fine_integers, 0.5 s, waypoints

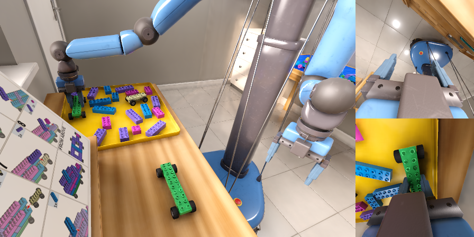R 571 -515 38, 0 0 -100, 92 -40 0, 30. L 296 261 94, 0 0 -100, 0 -100 0, 94. Base. Camera 773 262 472, -61 -55 -57, -70 71 7
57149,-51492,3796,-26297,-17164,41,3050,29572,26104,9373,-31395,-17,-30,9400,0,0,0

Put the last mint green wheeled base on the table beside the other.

56718,-48794,7627,-26312,-17170,25,13,29579,26149,9430,-31396,-17,-31,9400,-17,-17,-2
